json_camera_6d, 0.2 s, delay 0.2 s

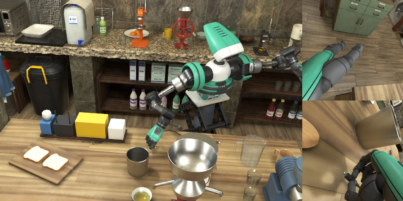R -1 273 1796, -37 70 61, -37 49 -79, 0, tips 18 35 107, 19 56 108, 7 45 62, -10 43 56, -22 42 51. L 913 -102 1845, -22 91 -35, -93 -30 -20, 48, tips 69 -87 87, 34 -144 97, 5 -157 98, -23 -148 94, -49 -123 83. Base. Camera 1209, 3 -84 -54
{"right": {"position": [-0.001, 0.273, 1.796], "rotation": [0.850, 0.521, -0.078, -0.371, 0.486, -0.792], "gripper": 0.000, "thumb": [0.018, 0.035, 0.107], "index": [0.019, 0.056, 0.108], "middle": [0.007, 0.045, 0.062], "ring": [-0.010, 0.043, 0.056], "little": [-0.022, 0.042, 0.051]}, "left": {"position": [0.913, -0.102, 1.845], "rotation": [0.292, -0.284, -0.914, -0.931, -0.301, -0.204], "gripper": 0.048, "thumb": [0.069, -0.087, 0.087], "index": [0.034, -0.144, 0.097], "middle": [0.005, -0.157, 0.098], "ring": [-0.023, -0.148, 0.094], "little": [-0.049, -0.123, 0.083]}, "base": [0.000, 0.000, 0.000]}

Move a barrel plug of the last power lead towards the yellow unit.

{"right": {"position": [0.000, 0.276, 1.797], "rotation": [0.852, 0.518, -0.082, -0.369, 0.481, -0.795], "gripper": 0.000, "thumb": [0.018, 0.044, 0.103], "index": [0.021, 0.046, 0.101], "middle": [0.007, 0.045, 0.061], "ring": [-0.011, 0.044, 0.055], "little": [-0.022, 0.043, 0.050]}, "left": {"position": [0.913, -0.103, 1.846], "rotation": [0.292, -0.284, -0.913, -0.932, -0.300, -0.204], "gripper": 0.048, "thumb": [0.069, -0.087, 0.087], "index": [0.034, -0.146, 0.093], "middle": [0.005, -0.157, 0.098], "ring": [-0.023, -0.148, 0.094], "little": [-0.049, -0.124, 0.082]}, "base": [0.000, 0.000, 0.000]}
